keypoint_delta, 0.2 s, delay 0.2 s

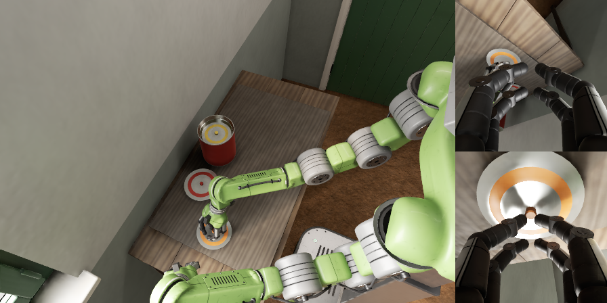R -136 1116 353, -26 93 -26, 71 0 -71, 8, tips 19 -12 147, 18 12 147, -18 11 146, -18 -11 146. L -184 923 169, -10 93 36, -96 0 -27, 8, tips 18 12 146, 18 -12 147, -18 -11 146, -18 11 146. Base. Camera 1167, -5 84 54, 100 6 0

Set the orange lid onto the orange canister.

R500502500504500495496500504t500505500i500495500m500496500r500504500 L500500500496500498505500501t500500500i500499500m500500500r500500500 B500500500
